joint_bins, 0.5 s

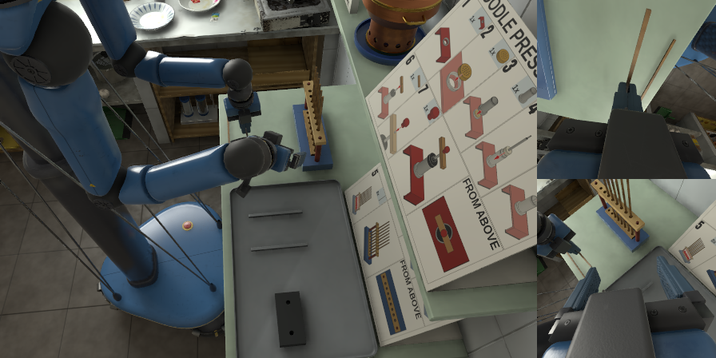R joints 18 -12 131 41 -96 -55, 425 -171 237, 46 54 -70, 77 -64 1, 94. L joints -32 -3 105 -5 -103 -60, 373 58 79, 3 9 -100, -100 1 -3, 4. Torso joints 831. Base. Camera 278 -732 978, 11 55 -83, 97 -23 -2

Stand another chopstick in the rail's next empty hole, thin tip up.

128 128 128 128 128 128 255 180 131 150 189 131 123 0 128 128 128 128
